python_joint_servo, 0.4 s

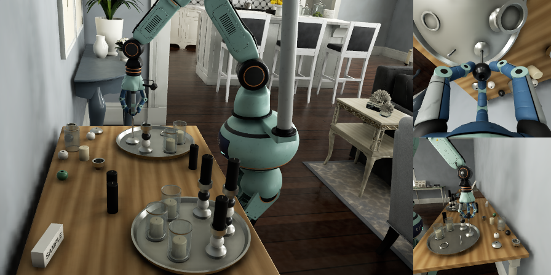R joints 12 22 113 2 38 -42, 426 -93 149, 0 0 -100, 88 48 0, 29, tips 0 -22 146, 20 11 146, -19 12 146. Torso joints 280. Base. Camera 488 1328 650, -24 -89 -39, -97 22 9
arm.servo_j([0.208, 0.392, 1.965, 0.039, 0.656, -0.741])
arm.gripper.move(0.029)
arm.move_thumb(0.000, -0.022, 0.146)
arm.move_index(0.020, 0.011, 0.146)
arm.move_middle(-0.019, 0.012, 0.146)
torso.move(0.280)
base.move(0.000, 0.000, 0.000)

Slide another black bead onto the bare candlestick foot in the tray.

arm.servo_j([0.207, 0.427, 1.969, 0.042, 0.617, -0.744])
arm.gripper.move(0.015)
arm.move_thumb(0.000, -0.012, 0.142)
arm.move_index(0.007, 0.004, 0.140)
arm.move_middle(-0.007, 0.004, 0.140)
